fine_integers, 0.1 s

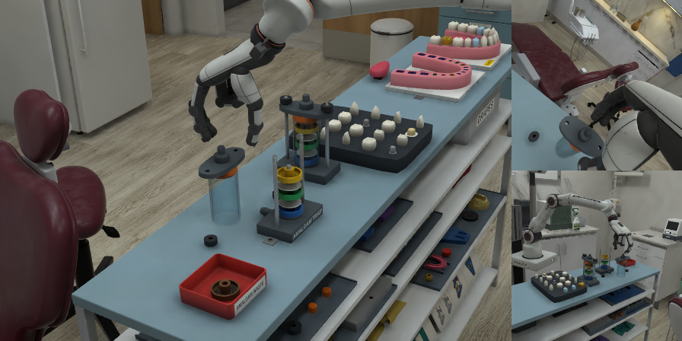R 812 3 194, -1 1 -100, 95 -33 -2, 72, tips 21 20 177, 33 113 178, 9 114 178, -14 57 94, -30 56 85. Base. Camera 558 1311 802, 14 -88 -46, -99 -13 -5
81165,299,19412,-25431,-18138,22,7220,2122,1988,17665,3335,11286,17793,855,11390,17761,-1371,5670,9427,-3021,5582,8481,0,0,0

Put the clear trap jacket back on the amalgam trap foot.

82956,231,17870,-26335,-17099,114,7008,2122,2143,17667,3337,11214,17793,855,11190,17761,-1371,5670,9327,-3021,5482,8481,5,3,1
